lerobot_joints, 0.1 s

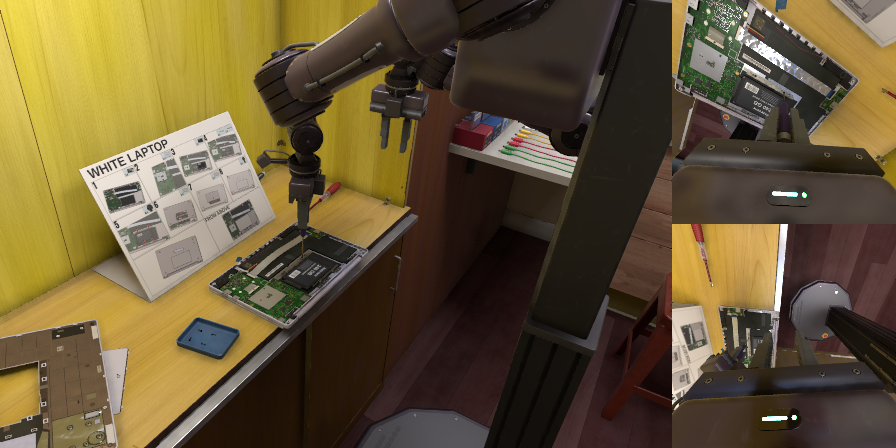R joints -21 5 -12 132 -1 -110 94, 322 -172 1047, 1 -1 -100, -99 -16 0, 32. L joints 56 1 -91 52 -66 -26 -20, 456 -23 877, 0 0 -100, 42 -91 0, 15. Torso joints 936. Base. Camera -99 800 1501, 42 -73 -54, -85 -52 5
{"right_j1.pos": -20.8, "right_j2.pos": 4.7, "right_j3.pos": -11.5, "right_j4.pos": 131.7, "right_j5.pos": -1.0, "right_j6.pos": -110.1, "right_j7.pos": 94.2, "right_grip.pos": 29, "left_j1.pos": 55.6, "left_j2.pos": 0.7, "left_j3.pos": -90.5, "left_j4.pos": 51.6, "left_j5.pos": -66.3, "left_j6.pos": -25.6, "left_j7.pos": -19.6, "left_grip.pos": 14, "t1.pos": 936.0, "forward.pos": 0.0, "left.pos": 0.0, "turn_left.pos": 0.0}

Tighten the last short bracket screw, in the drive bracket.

{"right_j1.pos": -20.7, "right_j2.pos": 4.7, "right_j3.pos": -11.5, "right_j4.pos": 131.7, "right_j5.pos": -1.0, "right_j6.pos": -110.2, "right_j7.pos": 94.2, "right_grip.pos": 29, "left_j1.pos": 58.7, "left_j2.pos": -0.1, "left_j3.pos": -97.6, "left_j4.pos": 51.8, "left_j5.pos": -64.4, "left_j6.pos": -19.8, "left_j7.pos": -41.7, "left_grip.pos": 0, "t1.pos": 935.7, "forward.pos": -0.1, "left.pos": 0.0, "turn_left.pos": 0.0}
